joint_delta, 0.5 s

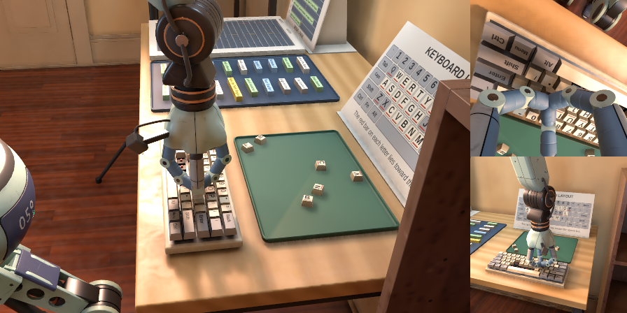R joints 9 16 131 5 23 -104, 326 -57 38, 0 0 -100, -2 100 0, 0, tips 0 -7 132, 6 3 133, -6 3 132. Torso joints 211. Base. Camera 325 -637 480, 8 83 -55, 100 -9 1

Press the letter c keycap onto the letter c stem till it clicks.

R455511389471598588529t500484501i514509500m486508500 B500500500
